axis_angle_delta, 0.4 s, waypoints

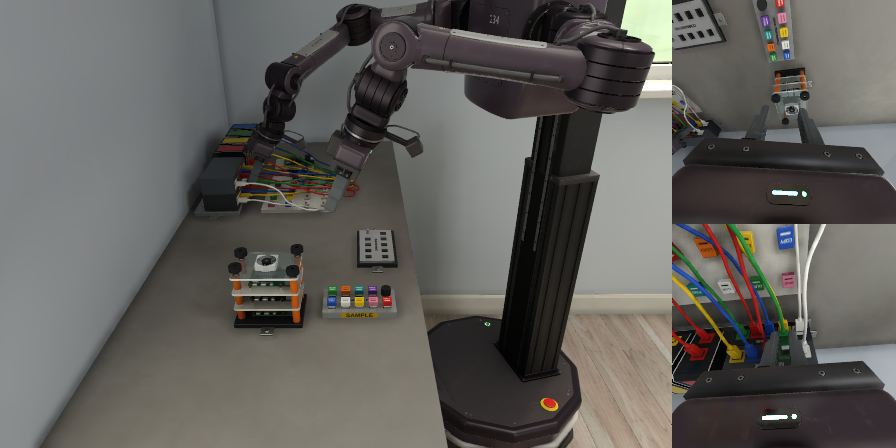R 668 -230 90, 40 -11 -91, 26 96 0, 13. L 555 294 249, 34 -17 -93, 47 88 1, 40. Base. Camera 732 1107 640, -19 -86 -47, -97 23 -3

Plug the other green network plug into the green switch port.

right position: 0.9 -0.3 0.4; gripper: 0.0
base: 0.0 0.0 0.0
